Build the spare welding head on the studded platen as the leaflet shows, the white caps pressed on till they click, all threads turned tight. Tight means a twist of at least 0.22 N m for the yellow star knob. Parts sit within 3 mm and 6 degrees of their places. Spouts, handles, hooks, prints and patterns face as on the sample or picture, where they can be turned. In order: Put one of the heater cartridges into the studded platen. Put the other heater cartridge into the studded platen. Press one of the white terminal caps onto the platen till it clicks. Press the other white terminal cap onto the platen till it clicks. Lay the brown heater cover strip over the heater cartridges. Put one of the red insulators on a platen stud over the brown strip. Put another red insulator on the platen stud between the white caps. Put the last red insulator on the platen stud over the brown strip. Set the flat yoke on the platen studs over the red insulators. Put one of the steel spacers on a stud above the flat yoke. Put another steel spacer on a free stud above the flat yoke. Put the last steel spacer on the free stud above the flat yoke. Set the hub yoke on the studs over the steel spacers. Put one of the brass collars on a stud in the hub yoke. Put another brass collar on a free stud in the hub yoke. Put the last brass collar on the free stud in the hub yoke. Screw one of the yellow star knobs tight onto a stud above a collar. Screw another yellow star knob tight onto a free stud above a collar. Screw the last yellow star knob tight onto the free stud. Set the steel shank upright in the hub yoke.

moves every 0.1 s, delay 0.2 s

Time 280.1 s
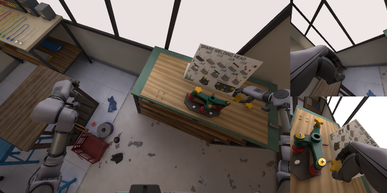C569 R647662316501600500449500586034t515521624i523570626m505571625r488542556l472540551e629605223 L402635317493594534519534408027t515474625i522432626m505433625r489460566l473462559e393638209 E500569

R472477493500480501500
R470480492500480501500
R469482492500480501500
R467485492500480501500
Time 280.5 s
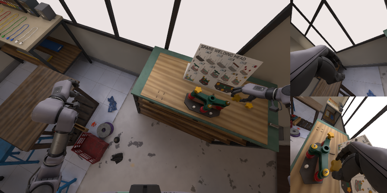C569 R636653313500600500427500569034t515521624i523570626m505571625r488542556l472540551e631600221 L402635317493594534519534408027t515474625i522432626m505433625r489460566l473462559e393638209 E500569

R466489492500480501500
R466494491500480501500
R466500491500481501500
R466510492500481501500
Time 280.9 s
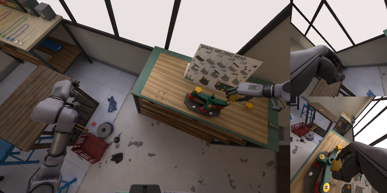C569 R622648309500600500411500545034t515521624i523570626m505571625r488542556l472540551e631600222 L402635317493594534519534408027t515474625i522432626m505433625r489460566l473462559e393638209 E500569

R468519492500481500500
R476528494500485500500
R485531496500490500500
R494526498
